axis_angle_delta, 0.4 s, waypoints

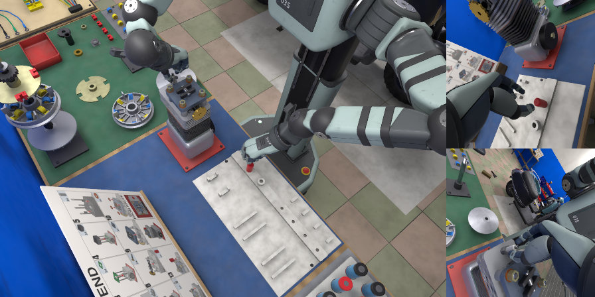R 472 -62 251, -1 0 -100, -91 -42 1, 9, tips 13 24 105, 13 55 105, 6 37 62, -8 34 56. L 387 191 91, 0 0 -100, -87 49 0, 16, tips 13 -20 104, 13 -59 106, 5 -37 63, -8 -34 55. Base. Camera 723 452 880, -31 -37 -88, -80 59 4

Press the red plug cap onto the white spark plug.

right position: 0.1 -0.1 0.0; rotation: 0.17 0.05 -0.98 0.1; gripper: 0.0; thumb: 0.0 0.6 0.0; index: 0.0 -0.6 0.0; middle: 0.0 0.0 0.0; ring: 0.0 0.0 0.0
left position: 0.0 -0.1 0.0; gripper: 1.5; thumb: 0.1 0.0 0.0; index: 0.0 0.0 0.0; middle: 0.0 0.0 0.1; ring: 0.0 0.0 0.0
base: 0.0 0.0 0.0
